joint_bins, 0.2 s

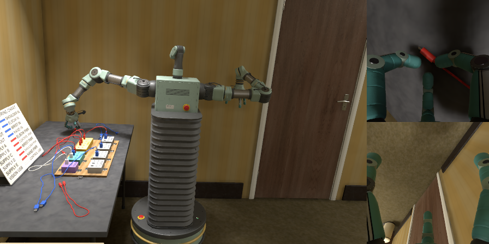R joints 97 100 -68 128 -133 149 150, 232 -473 274, 0 0 -100, 100 0 0, 142, tips 0 -82 147, 71 41 147, -71 41 147. L joints 111 58 129 77 -72 -69 -58, 276 724 27, 51 0 -86, -43 -86 -26, 24, tips 0 21 133, 17 -10 132, -18 -10 132. Torso joints 312. Base. Camera -1876 145 719, 96 -10 -27, -9 -99 7

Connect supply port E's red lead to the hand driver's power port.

128 128 128 128 128 128 128 255 128 128 128 128 128 128 128 128 128 121 131 136 126 131 129 124 43 128 128 128 128 128 128 128 128 128 128 128 128 128
